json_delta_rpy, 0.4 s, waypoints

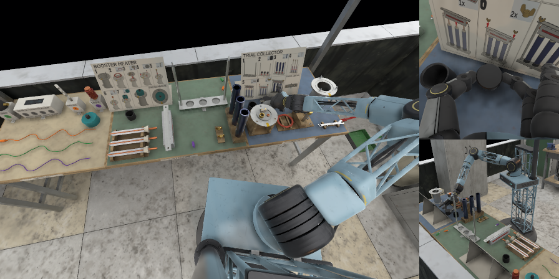R 829 -77 793, 62 39 -68, 52 -85 -1, 49, tips 0 -37 176, 30 112 168, 0 35 178, -30 115 165. Camera 4 211 1687, 47 6 -88, 12 -99 0

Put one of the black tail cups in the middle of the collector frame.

{"arm": {"position": {"x": 2.0, "y": 0.2, "z": 8.0}, "rotation": {"roll": -0.2, "pitch": -0.2, "yaw": -0.2}, "grip": 0.22, "thumb": {"thumb_x": 0.0, "thumb_y": 13.0, "thumb_z": -3.0}, "index": {"index_x": 0.0, "index_y": -3.8, "index_z": 2.9}, "middle": {"middle_x": 0.0, "middle_y": -21.5, "middle_z": -5.5}, "ring": {"ring_x": 0.0, "ring_y": -12.5, "ring_z": 8.3}}}
